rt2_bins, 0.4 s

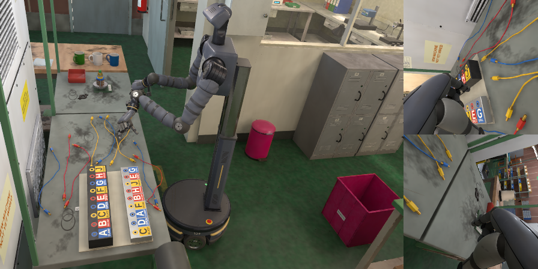R 497 -232 143, -2 -56 -83, 100 0 -2, 63, tips 15 -7 124, 15 97 126, 6 44 74, -10 40 66, -22 39 59. L 497 260 144, -33 45 -83, -82 -58 2, 63, tips 15 7 124, 15 -97 126, 6 -44 74, -10 -40 66, -21 -39 60. Base. Camera 307 1816 1237, -12 -82 -55, -99 4 14

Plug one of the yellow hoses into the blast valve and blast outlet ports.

0 143 160 80 95 139 131 138 128 132 128 128 117 116 128 128 128 128 128 128 128 128 128 122 150 79 149 156 172 138 128 124 128 128 139 116 128 128 128 128 128 128 128 128 128 128 128 128
